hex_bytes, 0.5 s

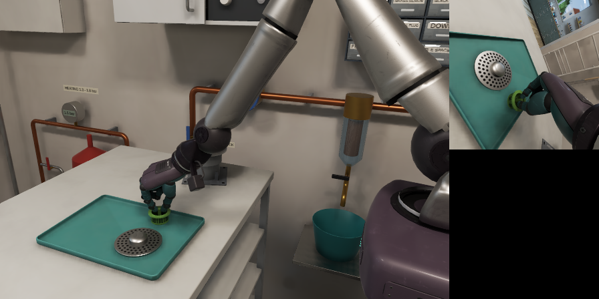R -145 410 706, -6 95 32, -100 -4 -5, 0, tips 15 37 125, 16 57 126, 6 44 74, -10 40 66, -21 39 59. Camera 452, 1 35 94, 100 -2 0

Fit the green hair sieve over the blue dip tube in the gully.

7CD80B788800800800FFF8198B57B58237607B98018027C38017FF7C48078007E3
